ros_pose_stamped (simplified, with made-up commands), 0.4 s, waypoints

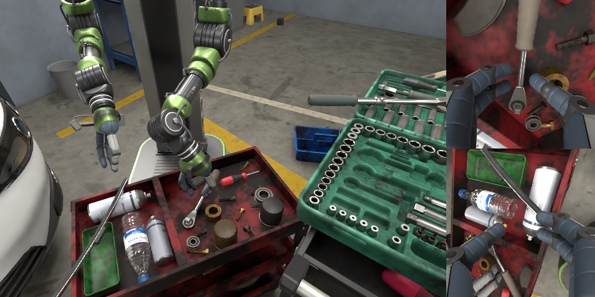R 466 -85 699, 47 1 -88, -69 -62 -37, 37, tips 0 -28 145, 12 27 146, -12 27 146. L 474 147 588, 0 0 -100, 36 93 0, 21, tips 0 19 146, 12 -18 147, -12 -18 146. Camera 990 221 1205, -75 0 -66, 1 100 -1
right_pose: {position: {x: 0.4656, y: -0.0850, z: 0.6992}, orientation: {x: -0.875, y: 0.421, z: -0.216, w: 0.107}}
right_gripper: {position: 0.0373}
right_thumb: {thumb_x: 0.0000, thumb_y: -0.0278, thumb_z: 0.1453}
right_index: {index_x: 0.0115, index_y: 0.0266, index_z: 0.1464}
right_middle: {middle_x: -0.0115, middle_y: 0.0267, middle_z: 0.1463}
left_pose: {position: {x: 0.4737, y: 0.1470, z: 0.5885}, orientation: {x: -0.181, y: -0.984, z: 0.000, w: 0.002}}
left_gripper: {position: 0.0208}
left_thumb: {thumb_x: 0.0000, thumb_y: 0.0195, thumb_z: 0.1458}
left_index: {index_x: 0.0115, index_y: -0.0185, index_z: 0.1466}
left_middle: {middle_x: -0.0115, middle_y: -0.0184, middle_z: 0.1463}

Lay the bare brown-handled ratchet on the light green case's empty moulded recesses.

right_pose: {position: {x: 0.4657, y: -0.0850, z: 0.6990}, orientation: {x: -0.875, y: 0.420, z: -0.216, w: 0.107}}
right_gripper: {position: 0.0374}
right_thumb: {thumb_x: 0.0000, thumb_y: -0.0276, thumb_z: 0.1453}
right_index: {index_x: 0.0115, index_y: 0.0262, index_z: 0.1463}
right_middle: {middle_x: -0.0115, middle_y: 0.0270, middle_z: 0.1463}
left_pose: {position: {x: 0.4745, y: 0.1480, z: 0.5380}, orientation: {x: -0.181, y: -0.984, z: 0.001, w: 0.002}}
left_gripper: {position: 0.0207}
left_thumb: {thumb_x: 0.0000, thumb_y: 0.0202, thumb_z: 0.1458}
left_index: {index_x: 0.0115, index_y: -0.0179, index_z: 0.1465}
left_middle: {middle_x: -0.0115, middle_y: -0.0185, middle_z: 0.1462}
